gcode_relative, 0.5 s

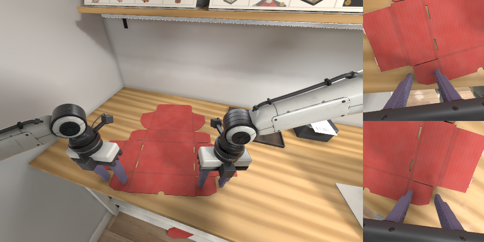R 371 -98 21, -1 9 -100, 7 -99 -9, 58. L 389 227 21, -1 -9 -100, -17 -98 9, 58. Base. Head 0 42. Camera 154 0 492, 74 0 -67, 0 -100 0

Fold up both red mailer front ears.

T1 G91 G1 X0.0 Y9.5 Z-7.0 A0.0 B0.0 C0.5 S58.5
T2 G91 G1 X-0.7 Y-10.0 Z-6.6 A0.0 B0.0 C-0.5 S57.7
